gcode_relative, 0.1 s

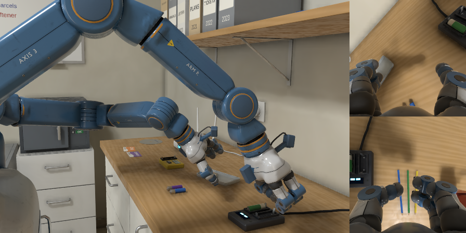R 647 -269 123, 46 -10 -88, 0 -99 12, 13, tips 0 -19 108, 15 17 109, -16 17 109. L 653 48 105, 71 -3 -71, -43 -81 -40, 101, tips 0 63 116, 15 -62 118, -15 -61 117. Camera 219 -815 387, 34 93 -15, 94 -34 1

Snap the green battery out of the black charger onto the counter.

T1 G91 G1 X0.0 Y0.0 Z0.0 A0.0 B0.0 C0.0 S12.9
T2 G91 G1 X-5.7 Y-16.7 Z-0.9 A-2.2 B-2.4 C2.3 S101.3
